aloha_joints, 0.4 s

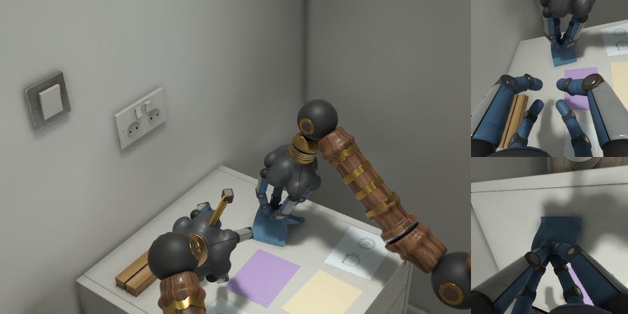R joints -19 24 20 108 -5 -110 -137, 733 -200 819, 35 5 -94, -65 74 -20, 4, tips 0 -10 184, 10 0 181, -3 14 180, -13 3 180. L joints 51 43 -74 107 70 -65 83, 718 20 892, 31 -75 -59, -78 -55 30, 42, tips 0 31 179, 31 0 179, 0 -31 179, -31 0 179. Torso joints 266. Camera 67 759 1775, 52 -64 -57, -80 -60 -5
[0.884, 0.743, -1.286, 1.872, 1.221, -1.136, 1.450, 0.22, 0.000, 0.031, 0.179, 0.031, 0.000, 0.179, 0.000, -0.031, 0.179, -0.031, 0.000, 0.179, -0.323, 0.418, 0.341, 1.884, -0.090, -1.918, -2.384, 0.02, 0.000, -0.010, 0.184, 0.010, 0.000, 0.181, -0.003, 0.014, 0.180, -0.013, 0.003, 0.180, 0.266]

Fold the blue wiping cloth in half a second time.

[0.884, 0.743, -1.286, 1.872, 1.221, -1.135, 1.450, 0.22, 0.000, 0.031, 0.178, 0.031, 0.000, 0.179, 0.000, -0.031, 0.179, -0.032, 0.000, 0.179, -0.319, 0.436, 0.355, 1.889, -0.054, -1.946, -2.375, 0.00, 0.000, 0.010, 0.173, -0.011, 0.000, 0.169, 0.000, -0.007, 0.169, 0.007, 0.000, 0.169, 0.266]
